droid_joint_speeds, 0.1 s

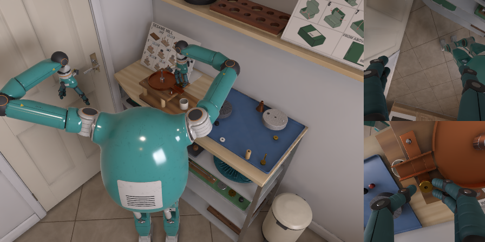R joints 103 56 -80 91 -77 89 -155, 495 -154 155, 0 0 -100, 85 53 0, 28, tips 0 -23 145, 12 22 147, -12 23 147. L joints 80 121 -49 131 -57 94 -74, 251 378 239, 0 -1 -100, -35 -94 1, 126, tips 0 75 145, 12 -74 147, -12 -74 147. Torso joints 480. Base. Camera -797 -186 1198, 69 2 -73, 2 -100 0

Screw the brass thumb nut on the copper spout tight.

[0.00, -0.01, 0.00, 0.00, 0.00, -0.01, 0.01, 0.77, 0.000, 0.000, 0.000, 0.000, 0.000, 0.000, 0.000, 0.000, 0.000, 0.00, 0.01, 0.00, 0.00, 0.00, 0.00, 0.00, 0.00, 0.000, 0.000, 0.000, 0.000, 0.000, 0.000, 0.000, 0.000, 0.000, 0.000, 0.000, 0.000, 0.00]
